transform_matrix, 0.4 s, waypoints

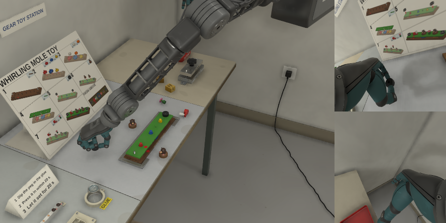R 560 25 200, -1 32 -95, 74 -64 -23, 72, tips 15 -12 123, 16 105 124, 6 44 75, -10 40 66. L 264 865 25, 0 0 -100, -67 -74 0, 10, tips 18 -29 106, 18 -64 108, 6 -44 63, -10 -42 56. Base. Camera -514 1403 862, 52 -61 -59, -75 -66 1
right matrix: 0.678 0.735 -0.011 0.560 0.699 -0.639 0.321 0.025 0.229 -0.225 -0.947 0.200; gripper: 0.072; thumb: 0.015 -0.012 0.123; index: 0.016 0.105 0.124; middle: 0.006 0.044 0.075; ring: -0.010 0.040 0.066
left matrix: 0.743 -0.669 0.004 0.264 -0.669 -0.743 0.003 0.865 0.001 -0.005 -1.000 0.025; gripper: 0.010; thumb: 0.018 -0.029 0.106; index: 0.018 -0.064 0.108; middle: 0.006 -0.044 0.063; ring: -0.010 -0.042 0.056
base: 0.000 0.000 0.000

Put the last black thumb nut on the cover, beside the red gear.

right index: 0.016 0.106 0.124
left matrix: 0.798 -0.603 0.001 0.223 -0.603 -0.798 -0.005 0.834 0.003 0.003 -1.000 0.033; gripper: 0.000; thumb: 0.018 -0.033 0.104; index: 0.019 -0.057 0.105; middle: 0.006 -0.045 0.062; ring: -0.010 -0.043 0.056
